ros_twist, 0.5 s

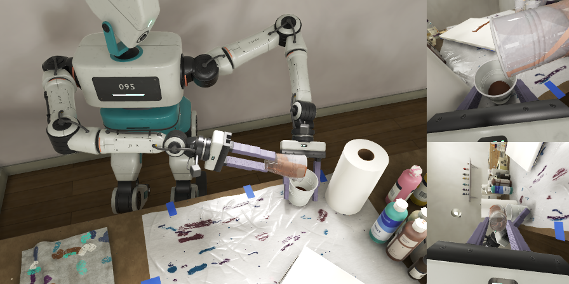R 389 416 927, 9 97 -21, -11 -20 -97, 50. L 418 528 795, 79 -7 -61, -9 -100 0, 74. Camera 978 268 1652, -68 0 -74, 1 100 -1

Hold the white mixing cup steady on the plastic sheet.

right_twist: {linear: {x: 0.000, y: 0.000, z: 0.000}, angular: {x: 0.00, y: 0.00, z: 0.00}}
right_gripper: {position: 0.049}
left_twist: {linear: {x: 0.000, y: 0.000, z: 0.000}, angular: {x: 0.00, y: 0.00, z: 0.00}}
left_gripper: {position: 0.072}
